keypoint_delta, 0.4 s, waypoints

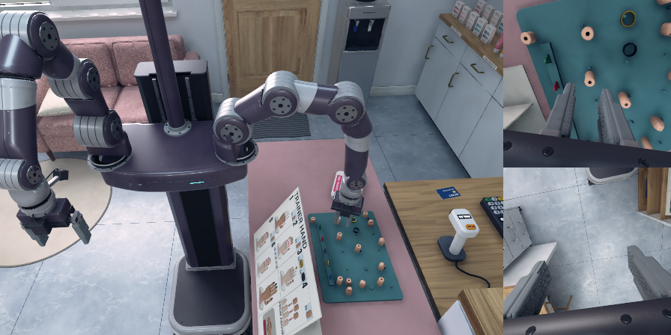R -470 696 472, 0 100 0, 100 0 4, 94. L 291 993 728, -2 100 0, 94 2 -33, 30. Base. Camera 1105, -2 70 71, 100 3 0

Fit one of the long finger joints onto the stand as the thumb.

R500500500 L498522500503500500503501500 B500500500
